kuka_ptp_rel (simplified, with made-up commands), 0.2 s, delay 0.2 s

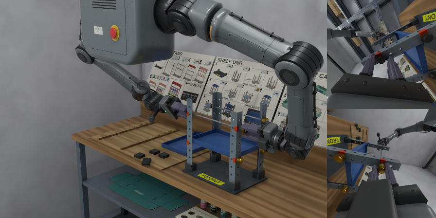R joints 39 69 -97 90 4 70 -77, 312 -248 248, -2 100 0, -39 -1 92, 24. L joints 24 54 -79 102 -7 42 79, 306 49 247, 2 -100 0, 63 1 -78, 37. Torso joints 680. Base. Camera -824 -1171 754, 61 74 -28, 77 -64 -1

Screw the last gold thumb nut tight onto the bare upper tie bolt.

R: GRIP(0.0)
L: GRIP(0.0)
